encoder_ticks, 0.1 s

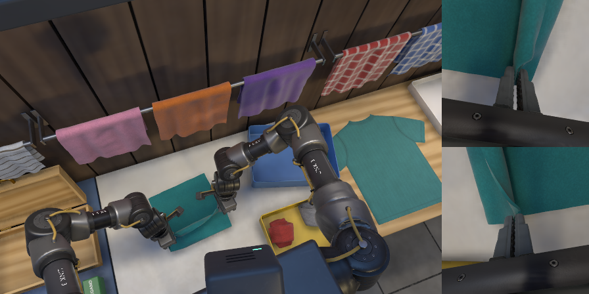R joints 73 18 -118 99 -52 -13 75, 387 -107 81, -12 14 -98, 99 6 -11, 2. L joints 68 18 -116 101 -53 -20 82, 364 96 66, -9 -15 -98, -99 -6 10, 6. Torso joints 880. Camera 111 17 1284, 38 -17 -91, -39 -92 0
2874,2251,701,3179,1459,1897,2898,2,2821,2249,730,3197,1445,1824,2980,6,880

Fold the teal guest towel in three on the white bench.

2865,2222,702,3069,1449,2000,2850,0,2815,2240,736,3115,1444,1920,2932,5,879
